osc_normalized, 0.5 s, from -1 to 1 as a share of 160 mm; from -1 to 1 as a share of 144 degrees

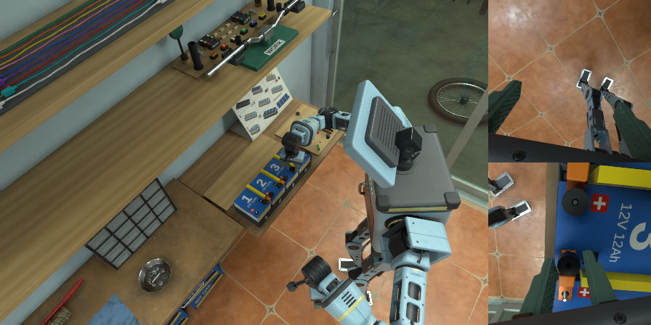R 401 -235 127, 0 0 -100, 96 -27 0, 30. L 313 381 229, 0 0 -100, 15 -99 0, 104. Base. Camera 357 728 1474, 17 -59 -79, -98 -10 -14

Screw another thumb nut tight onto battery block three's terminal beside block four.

[0.002, -0.002, 0.004, -0.001, 0.000, 0.207, 0.45, 0.000, 0.000, 0.000, 0.000, 0.000, 0.000, -0.89, 0.000, 0.000, 0.000]
